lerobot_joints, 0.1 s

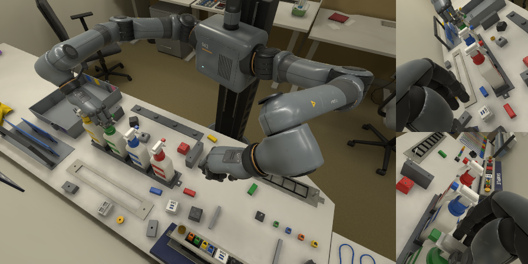R joints 88 51 -65 67 126 -84 -60, 642 -118 249, 0 -1 -100, -12 99 0, 15, tips 16 31 124, 25 63 125, 6 62 124, -13 41 66. L joints 93 94 -74 87 137 -81 -52, 551 358 330, 1 -1 -100, -36 93 -2, 36, tips 17 -21 124, 26 -73 125, 6 -73 124, -13 -40 66. Torso joints 578. Base. Camera 755 463 794, -45 -41 -79, -67 74 0
{"right_j1.pos": 88.2, "right_j2.pos": 50.7, "right_j3.pos": -65.3, "right_j4.pos": 66.8, "right_j5.pos": 125.9, "right_j6.pos": -83.6, "right_j7.pos": -60.3, "right_grip.pos": 16, "right_thumb_x.pos": 16.5, "right_thumb_y.pos": 30.6, "right_thumb_z.pos": 123.6, "right_index_x.pos": 25.0, "right_index_y.pos": 63.2, "right_index_z.pos": 124.6, "right_middle_x.pos": 5.6, "right_middle_y.pos": 61.8, "right_middle_z.pos": 124.4, "right_ring_x.pos": -13.1, "right_ring_y.pos": 40.6, "right_ring_z.pos": 66.5, "left_j1.pos": 93.0, "left_j2.pos": 94.1, "left_j3.pos": -73.9, "left_j4.pos": 87.5, "left_j5.pos": 137.1, "left_j6.pos": -81.2, "left_j7.pos": -51.8, "left_grip.pos": 38, "left_thumb_x.pos": 17.1, "left_thumb_y.pos": -20.7, "left_thumb_z.pos": 123.9, "left_index_x.pos": 25.9, "left_index_y.pos": -73.4, "left_index_z.pos": 124.6, "left_middle_x.pos": 5.6, "left_middle_y.pos": -73.1, "left_middle_z.pos": 124.2, "left_ring_x.pos": -13.1, "left_ring_y.pos": -39.9, "left_ring_z.pos": 66.3, "t1.pos": 577.6, "forward.pos": 0.0, "left.pos": 0.0, "turn_left.pos": 0.0}

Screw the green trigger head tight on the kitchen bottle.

{"right_j1.pos": 87.8, "right_j2.pos": 52.9, "right_j3.pos": -65.8, "right_j4.pos": 70.4, "right_j5.pos": 125.2, "right_j6.pos": -80.1, "right_j7.pos": -55.6, "right_grip.pos": 13, "right_thumb_x.pos": 16.5, "right_thumb_y.pos": 29.6, "right_thumb_z.pos": 123.5, "right_index_x.pos": 25.0, "right_index_y.pos": 58.2, "right_index_z.pos": 124.6, "right_middle_x.pos": 5.6, "right_middle_y.pos": 62.8, "right_middle_z.pos": 124.4, "right_ring_x.pos": -13.3, "right_ring_y.pos": 40.4, "right_ring_z.pos": 66.1, "left_j1.pos": 93.0, "left_j2.pos": 94.2, "left_j3.pos": -73.9, "left_j4.pos": 87.6, "left_j5.pos": 137.0, "left_j6.pos": -81.2, "left_j7.pos": -51.7, "left_grip.pos": 38, "left_thumb_x.pos": 17.5, "left_thumb_y.pos": -20.1, "left_thumb_z.pos": 124.0, "left_index_x.pos": 26.0, "left_index_y.pos": -73.4, "left_index_z.pos": 124.5, "left_middle_x.pos": 5.6, "left_middle_y.pos": -73.2, "left_middle_z.pos": 124.2, "left_ring_x.pos": -13.2, "left_ring_y.pos": -39.9, "left_ring_z.pos": 66.4, "t1.pos": 577.5, "forward.pos": 0.0, "left.pos": 0.0, "turn_left.pos": 0.0}
